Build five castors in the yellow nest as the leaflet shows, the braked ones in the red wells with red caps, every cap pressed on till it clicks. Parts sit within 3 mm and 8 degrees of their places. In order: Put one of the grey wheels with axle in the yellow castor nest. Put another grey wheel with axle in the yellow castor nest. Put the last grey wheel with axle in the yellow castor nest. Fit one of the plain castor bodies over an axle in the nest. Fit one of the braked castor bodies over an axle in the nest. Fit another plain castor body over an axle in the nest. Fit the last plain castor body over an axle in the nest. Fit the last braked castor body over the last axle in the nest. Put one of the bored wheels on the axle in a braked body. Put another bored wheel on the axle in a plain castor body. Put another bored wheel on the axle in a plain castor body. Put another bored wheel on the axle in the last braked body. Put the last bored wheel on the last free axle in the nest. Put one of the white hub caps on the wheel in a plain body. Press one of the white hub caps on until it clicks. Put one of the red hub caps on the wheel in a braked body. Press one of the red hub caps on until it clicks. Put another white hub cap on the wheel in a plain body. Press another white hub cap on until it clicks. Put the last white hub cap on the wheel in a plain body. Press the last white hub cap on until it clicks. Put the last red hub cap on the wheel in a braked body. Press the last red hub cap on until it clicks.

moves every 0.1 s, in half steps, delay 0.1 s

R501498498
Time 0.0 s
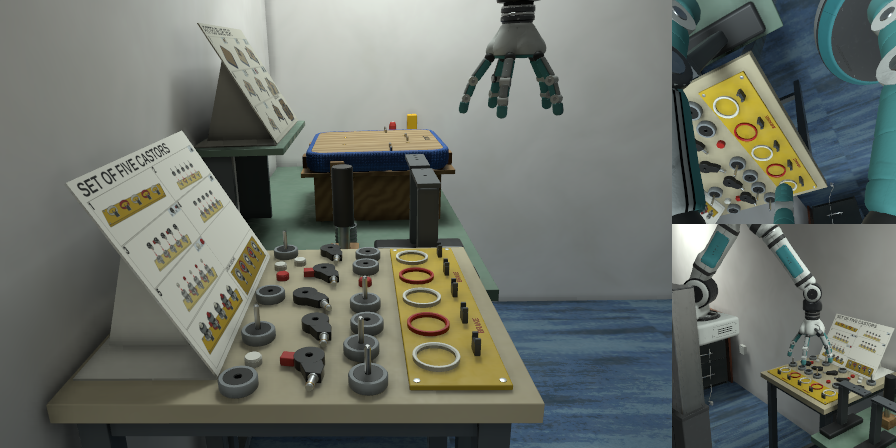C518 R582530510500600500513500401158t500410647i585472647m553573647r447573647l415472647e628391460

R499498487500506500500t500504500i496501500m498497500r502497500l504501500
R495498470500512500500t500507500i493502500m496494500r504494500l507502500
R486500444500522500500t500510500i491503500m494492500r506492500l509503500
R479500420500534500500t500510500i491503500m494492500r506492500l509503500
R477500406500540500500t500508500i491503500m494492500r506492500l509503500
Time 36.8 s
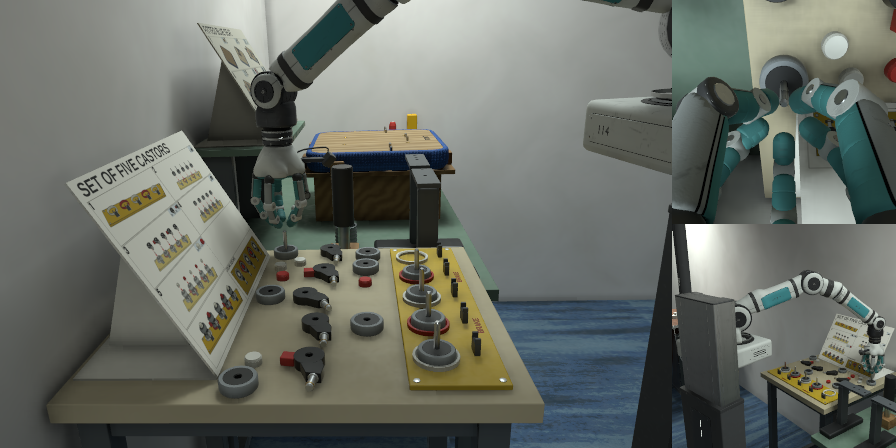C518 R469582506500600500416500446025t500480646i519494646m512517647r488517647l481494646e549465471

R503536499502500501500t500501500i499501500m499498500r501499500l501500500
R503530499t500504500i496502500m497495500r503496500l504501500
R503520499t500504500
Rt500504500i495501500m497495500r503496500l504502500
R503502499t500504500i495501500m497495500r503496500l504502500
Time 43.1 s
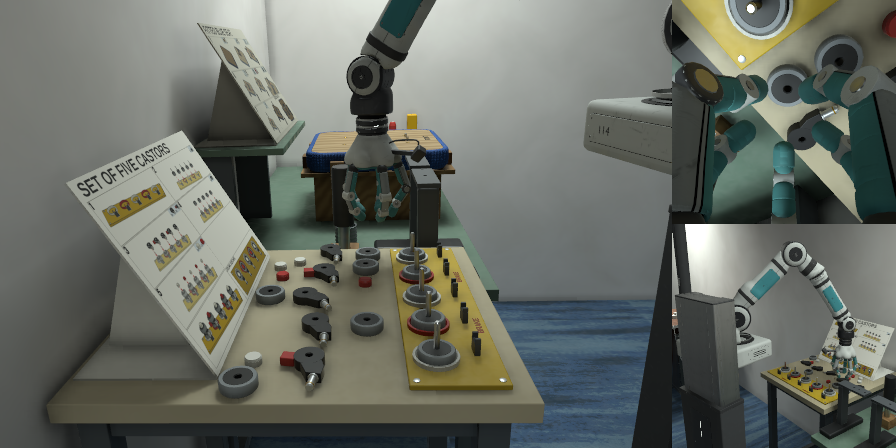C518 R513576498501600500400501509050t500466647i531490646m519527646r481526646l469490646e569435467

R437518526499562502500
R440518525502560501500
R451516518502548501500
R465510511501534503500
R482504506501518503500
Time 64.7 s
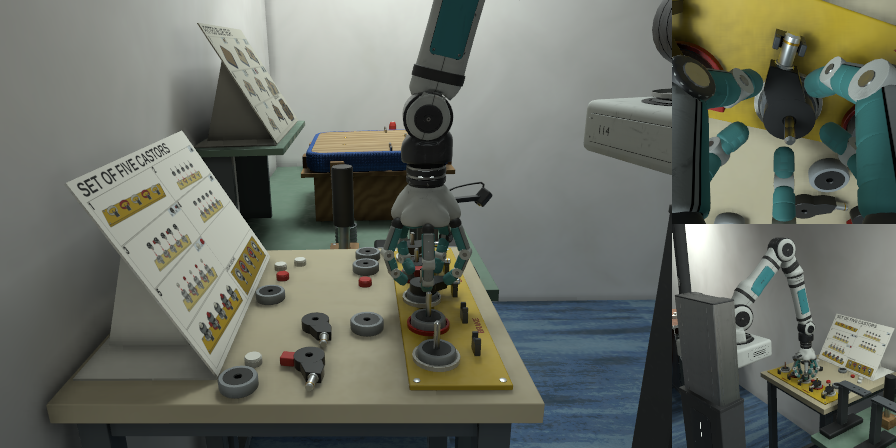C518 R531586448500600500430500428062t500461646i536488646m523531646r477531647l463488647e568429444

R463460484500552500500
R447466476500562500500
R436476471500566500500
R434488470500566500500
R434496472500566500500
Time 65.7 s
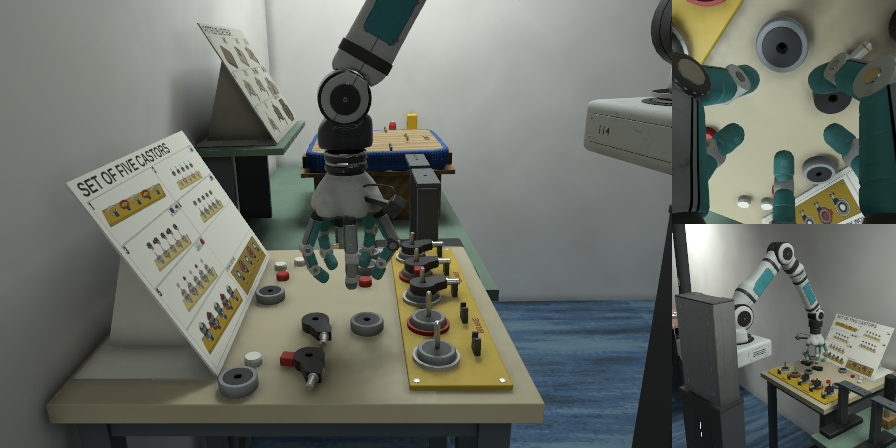C518 R497580433500600500408500539066t500459646i539488646m524533646r475534647l461487647e559437435

R448508478500552500500
R463506484499538502500
R482504492499520502500
hold
hold
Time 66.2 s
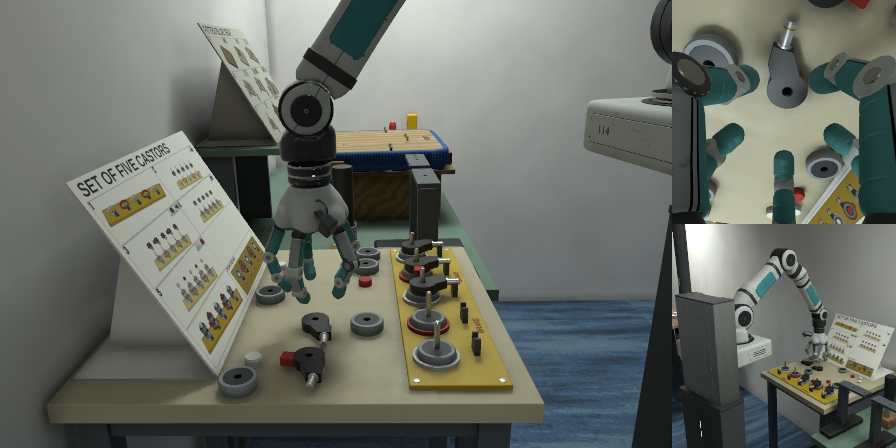C518 R488582429501600501423500564066t500459646i539488646m524533646r475534647l461487647e555443433

hold
hold
R504516502499500502500
R504536502
R503554503
R501560503t500501500i499500500m499499500r501498500l502500500
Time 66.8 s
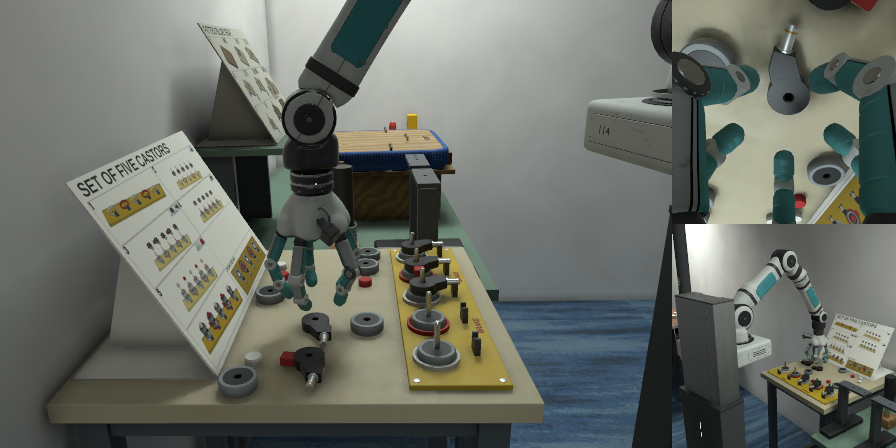C518 R489588429500600500423500564066t500459646i539488646m524533646r475534647l461487647e552447433

R502550501t500505500i496501500m497496500r503495500l505501500
R502532501t500508500m495493500
R502514501t500504500i496501500m497496500r503496500l505502500
Rt500504500i496501500m497496500r504496500l505502500
Rt500503500i496501500m498497500r503496500l505502500
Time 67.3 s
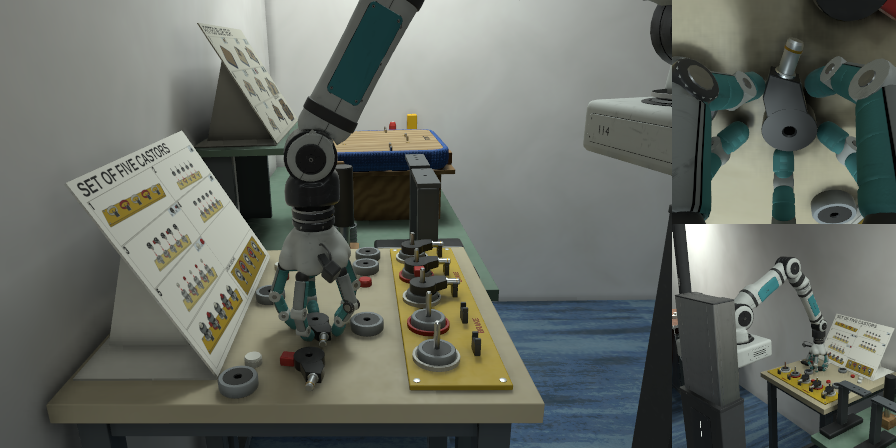C518 R489598429500600500423500564054t500465646i535489646m520528646r478529647l466489647e548452433

Rt500503500i496501500l503501500
Rt500502499i497501499m498497498r502497498l503501498
Rt500505498i493502497m495493497r505493496l507502497
R502496501t500508496i489503495m493490495r508490494l510503495
R504486500500492500500i491503496m494492496r508492496l508503497
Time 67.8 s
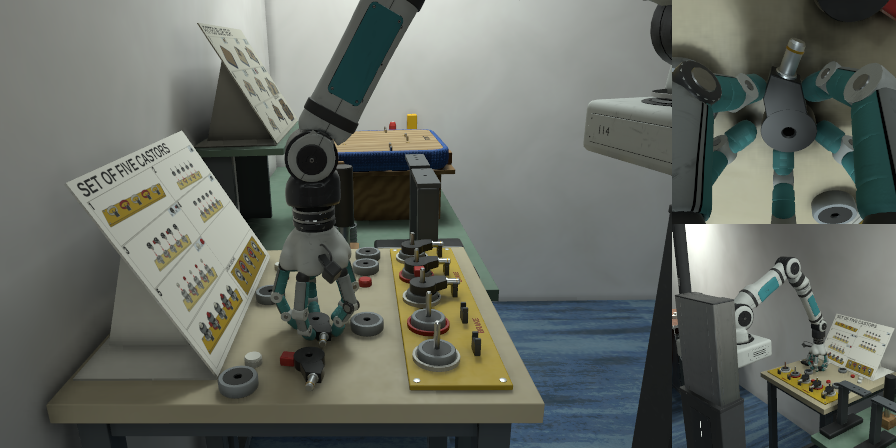C518 R489598429500600500423500564048t500467646i531490646m518525646r481526646l472491645e548452433

R510474496500480500500i492501498
R523464488500464500500l503501499
R537458479500450500500i493500498
R548460473500442500500
R554464469500440500500
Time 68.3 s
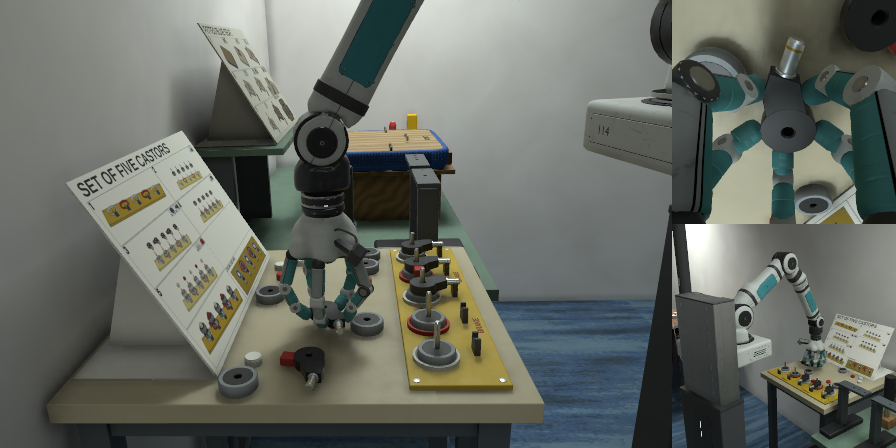C518 R495590425499600500407499537047t500467646i530491645m518524645r481525646l477492643e555443430

R557470468500438500500
R559474468500438500500t500509497i492499497m494494497r507494497
R560476467498438499500
R560478465499438497500
R560482465501438498500
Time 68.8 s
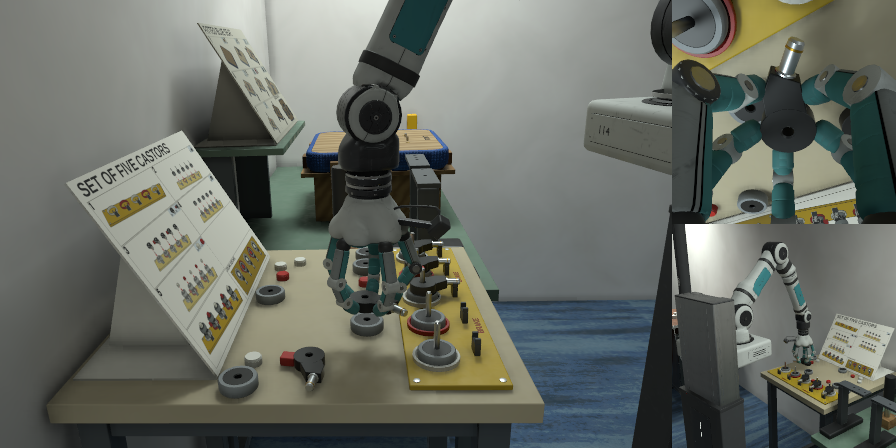C518 R510583416499600500402499479047t500467646i530491645m518524645r481525646l477492643e565433426

R560484465500438500500
R561488467500440500500
R559492468500442500500i492498498m493494497r508494497
R548498474500452500500
R533502483498466499500
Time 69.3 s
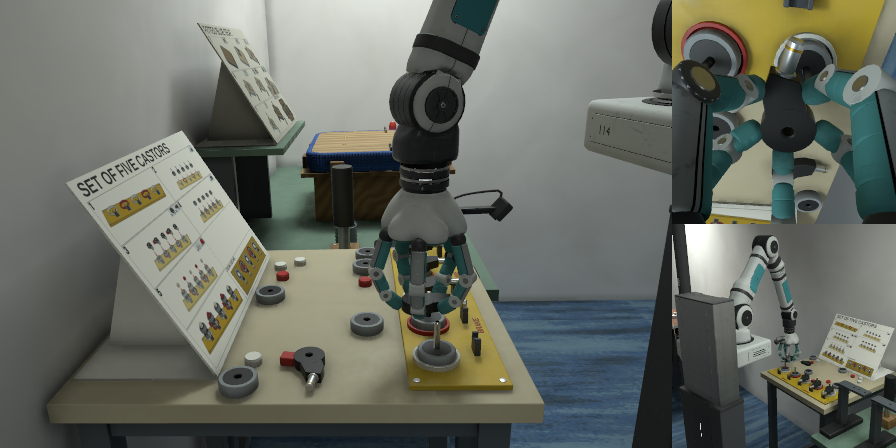C518 R525580407499600500426499433047t500467646i530491645m518524646r481525646l477492643e572428421

R516502492499482497500
hold
hold
hold
Ri491497497l503500499
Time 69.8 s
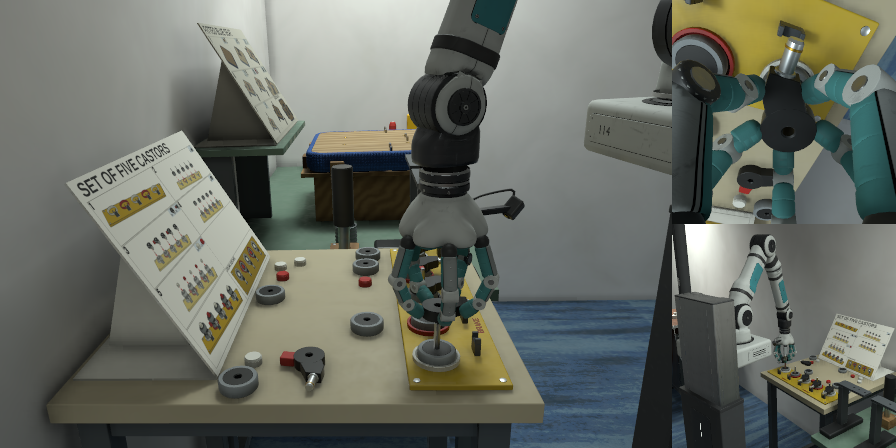C518 R529580404500600500438500421047t500467646i530491646m518524646r481525646l477492643e573427420

hold
R503498503
hold
R501498503
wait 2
R501502503
R502508501499502502500
R502514501
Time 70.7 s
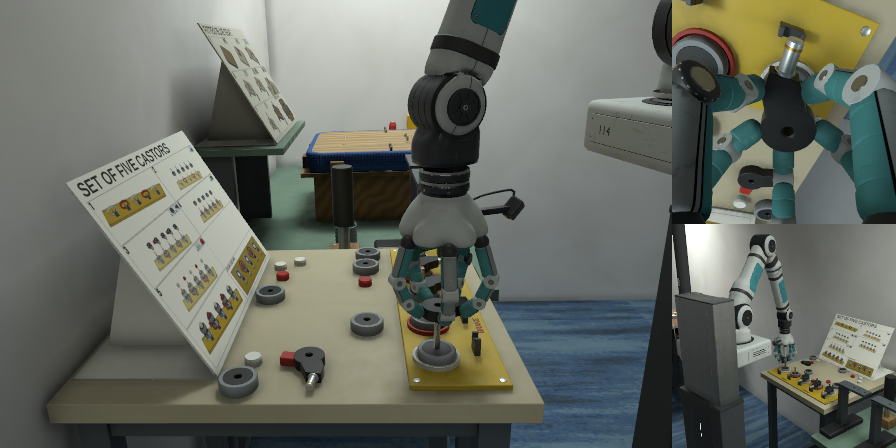C518 R529581404500600500438500422047t500467646i530490646m518524646r481525646l477492644e573428420

R502518501
R499528502
R501536503i491496497m493495497r508495497
R501536503
R502532501t500507498i494499498m494496498r506496498
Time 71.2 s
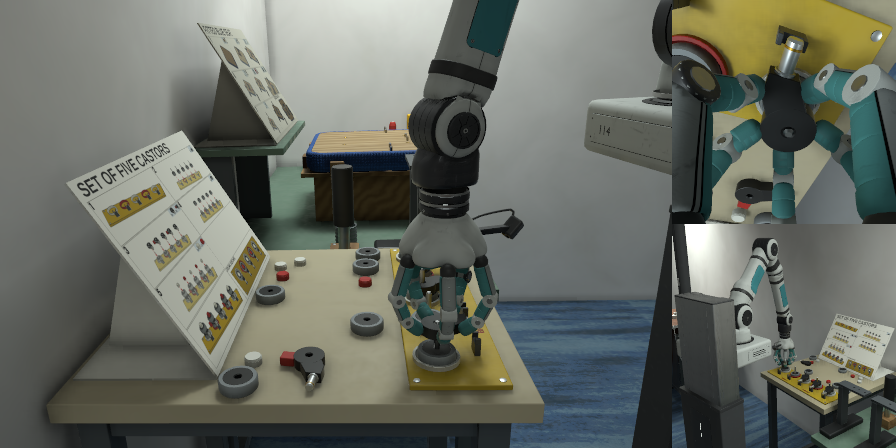C518 R529589404500600500437499422047t500467646i530490646m518524646r481525646l477492644e567433417

R502518501t500502499i498499499m498499499r502499499l501500499
Rt500499500i501500500m500501500r499500500l499500500
R503500503
Rt500499500m500501500r500501500l499500500
Rt500499500i501499500m501501500r500501500l499500500
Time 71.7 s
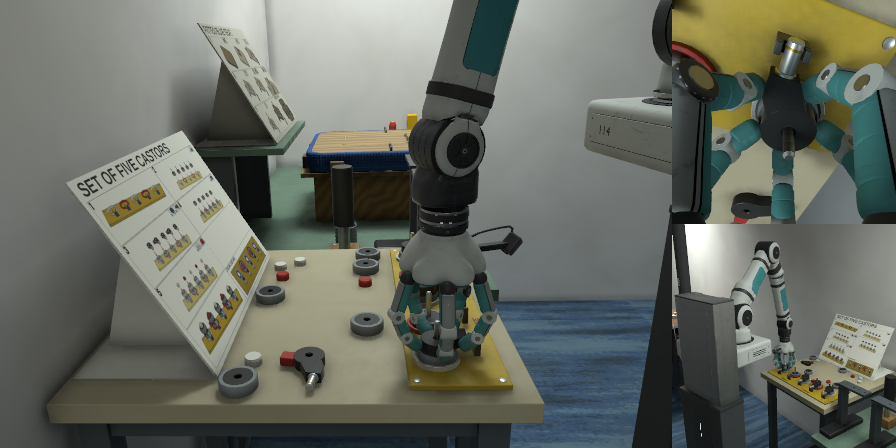C518 R529592404499600500437499422050t500465646i531491646m519526646r480526646l476491644e565435417

Rt500498500i502498500m501502500r499502500l498499500
Rm501501500
hold
Rm501502500r499502500l495499501
Ri501500500l493498502
Ri502500501m501502500l493499502
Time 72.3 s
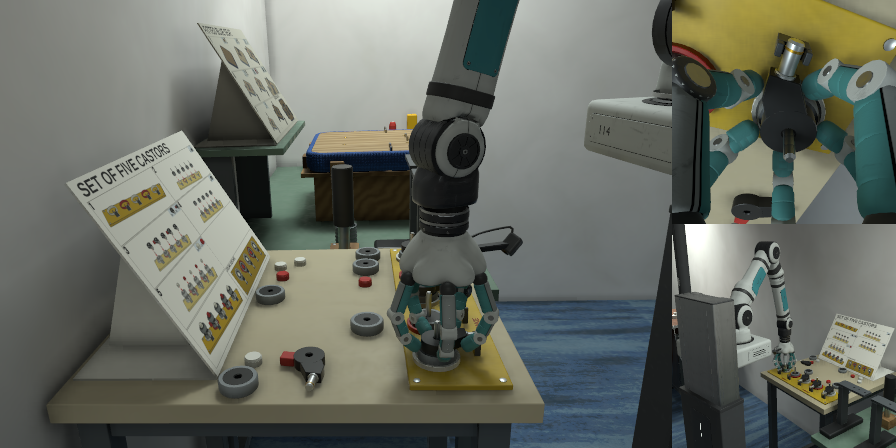C518 R529592404499600500437499422054t500463646i533489646m520527646r479528646l473490644e565435417

Rr500501500l495499502
R501496503
R499482502500502500500m501501500
R497466501500506500500t500498500i502499500m502503500r499502500l497499500
R485460500500522500500t500496500i504499500m503504500r497504500l495499500
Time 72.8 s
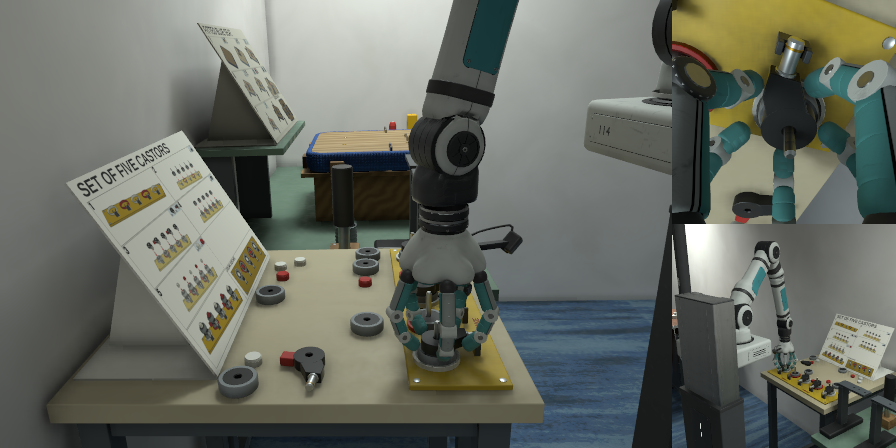C518 R529591404499600500437499422057t500463646i535489647m521529646r479529646l466489646e566434417

R467460501500542500500i504499500l495499500
R445468503500556500500
R429476503500564500500
R424486501500568500500
R422490500500568500500
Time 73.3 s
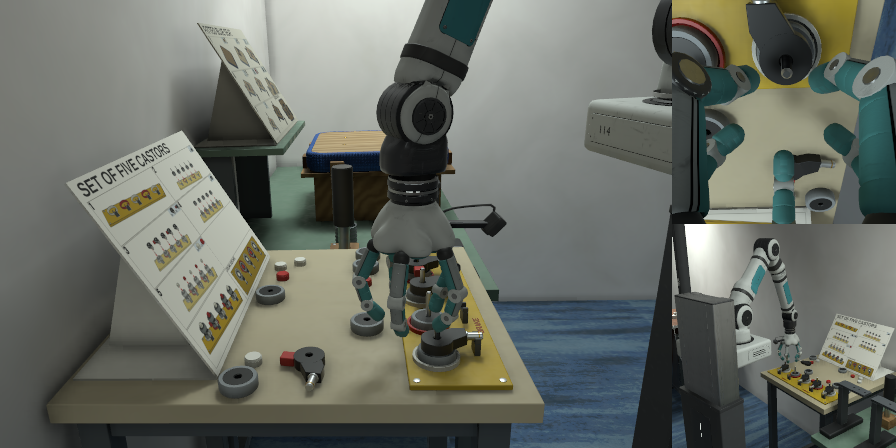C518 R517582404499600500411500454066t500459646i539488647m524533646r476533646l461488646e568432420

R421494502500568500500
R421498502499568502500
R423502502499568502500
R426502501499564502500
R438502502499552502500
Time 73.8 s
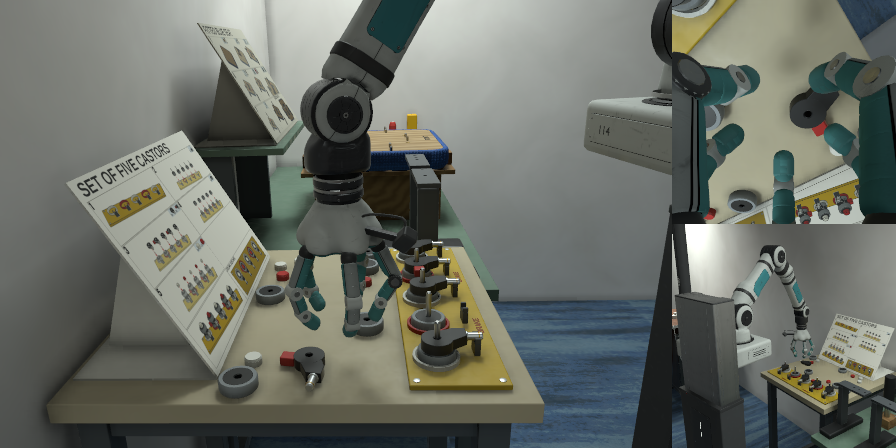C518 R493581404500600500403500524066t500459646i539488647m524533646r476533646l461488646e557442420

R456500501499540502500
R478498501499522502500
R495498502
hold
hold
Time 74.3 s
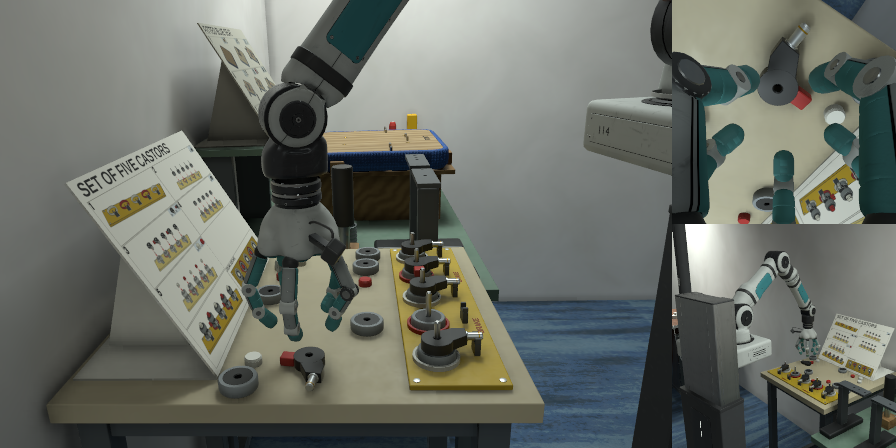C518 R485582404499600500412499547066t500459646i539488647m524533646r476533646l461488646e555446421

R501516503498500499500
R501538503
R502556501
R504564502500498500500t500501500i498500500m499499500r501499500l501500500
R504552502t500505500i495501500m497497500r503497500l505501500
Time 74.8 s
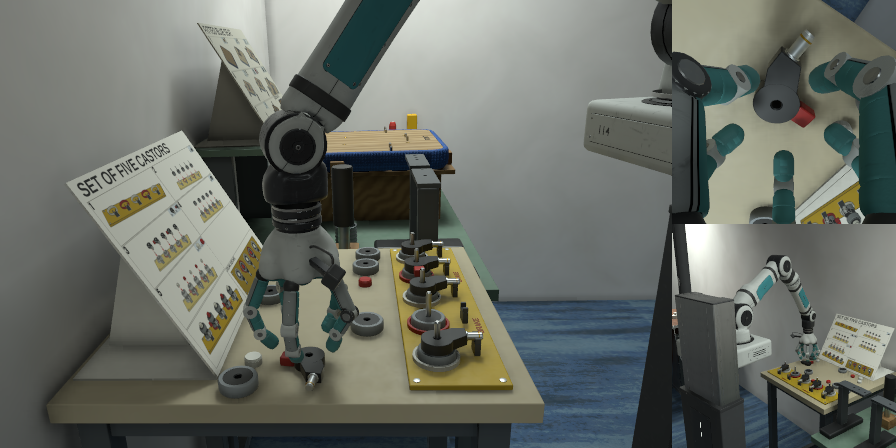C518 R485591403500600500412500547066t500459646i539488647m524533646r476533646l461488646e551451420

R501532503t500508500m495494500r505494500l508502500
R501514503t500504500i495502500m498497500r502497500l504501500
Rt500504500i495502500m498497500r502496500l504502500
Rt500499500i495501500m498497500r502496500l504501500
Ri496501500
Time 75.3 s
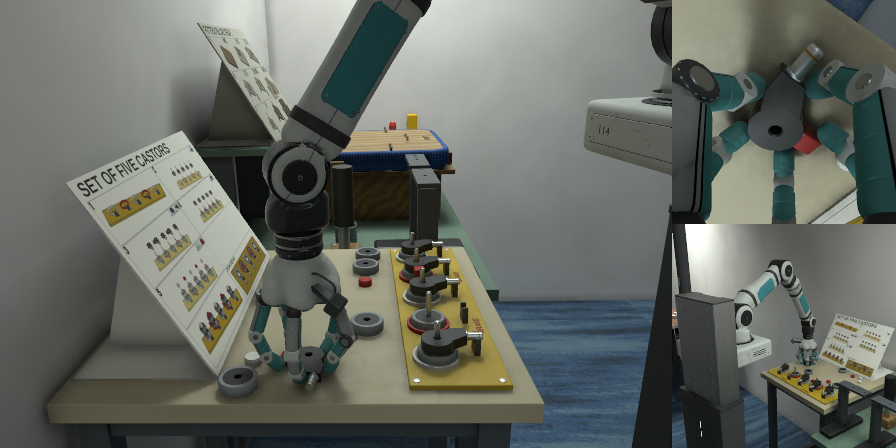C518 R485598404500600500411500546053t500466646i533490647m520528646r479528646l467490647e548456419

Rt500503499i495501498m498498499r502498499l503501499
Rt500507498i491502496m496495497r504495497l508503496
R504498502t500510497i488503495m494492496r506492496l512504495
R511488505500490500500t500508497
R521478511500478500500i490498497m494497498
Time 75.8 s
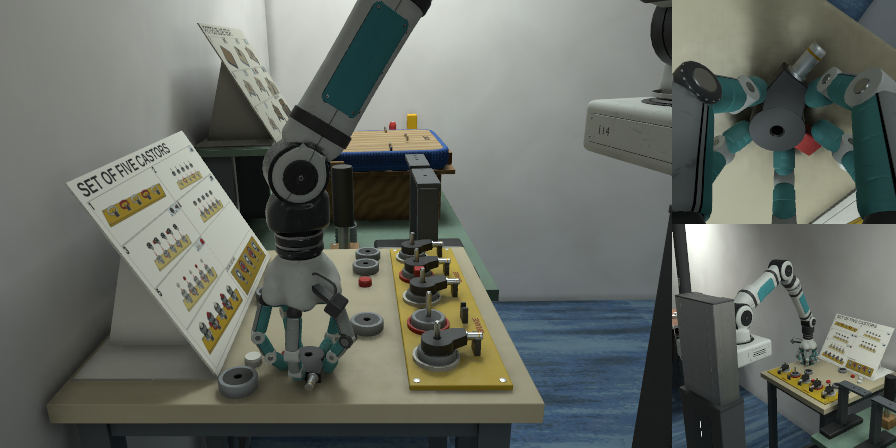C518 R485598404500600500411500545044t500469646i529495645m518522644r483524645l470490646e548456419

R538470518500460500500i491495498m494500499r504493497l509505496
R551466524500446500500
R557464528500438500500i490494497
R559466529500434500500
R562468528500432500500i490493497m493501499
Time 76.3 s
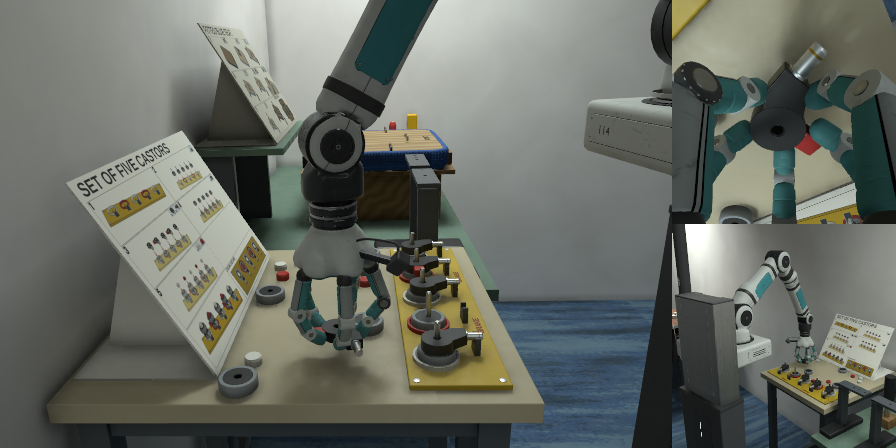C518 R497590409500600500400500501043t500469645i529495645m518521644r483524645l471490645e555445422

R564468529500432500500
R564470529501434498500
R563472531501434498500i490492498m493502499l510506496
R565474532500432500500
R566476530500432500500
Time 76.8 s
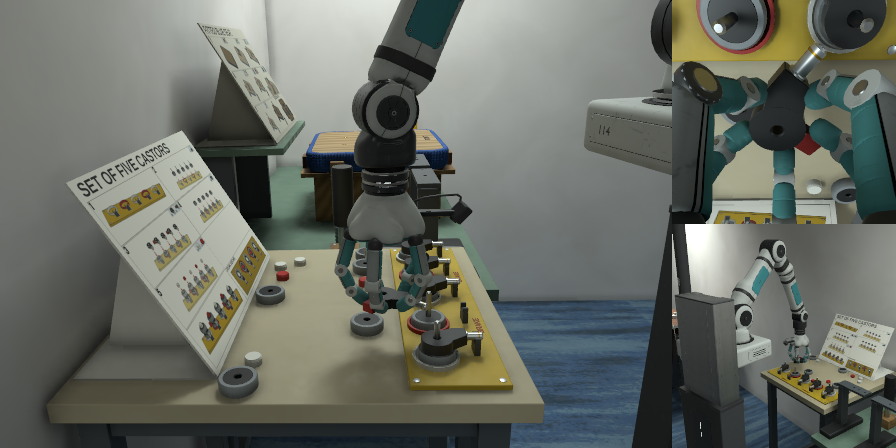C518 R514582417500600500420499441043t500469645i529495645m518521644r483524645l471490645e565433426

R566482530500434500500
R563488531501438498500m492503499r505492496
R549500523501448498500
R531510515500462500500
R516508509500480500500
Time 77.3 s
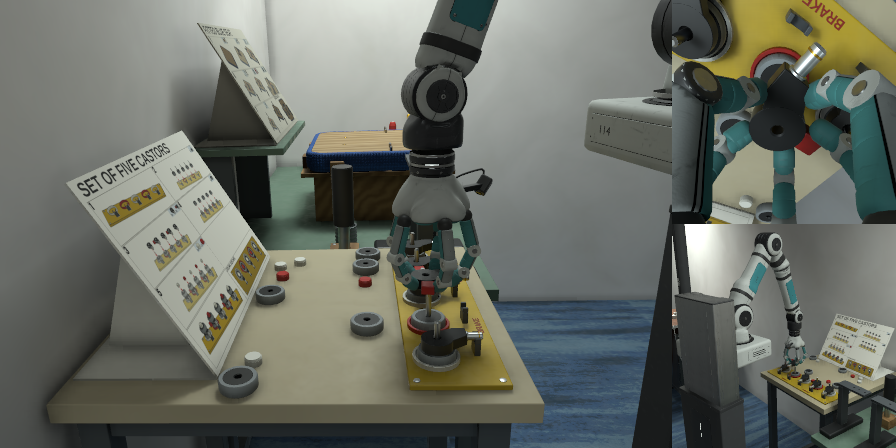C518 R530580424500600499466499406043t500469645i529495646m518521644r483524645l470490646e573425431

hold
Ri491492497l510507495
hold
R502500501
R501502503502500501500
R501506503502498501500l509507496
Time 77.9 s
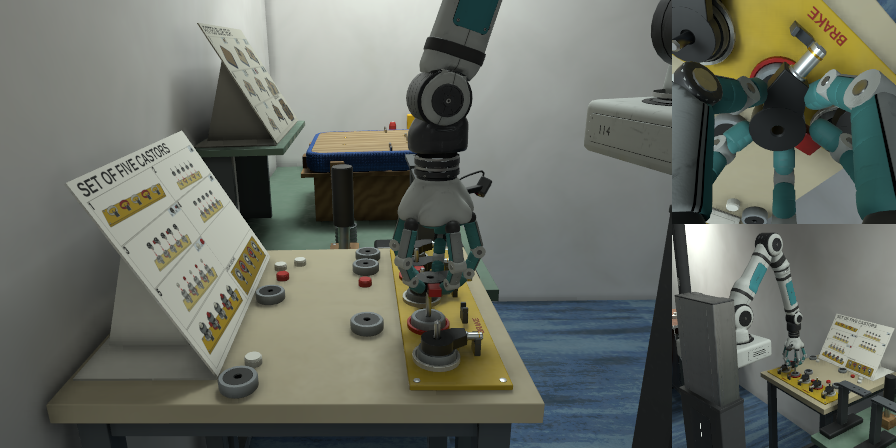C518 R531581424500600500469500405043t500469645i529495645m518522644r483524645l471490645e573425431

R501512503
R501520503
R501530503
R502538501
R502536501
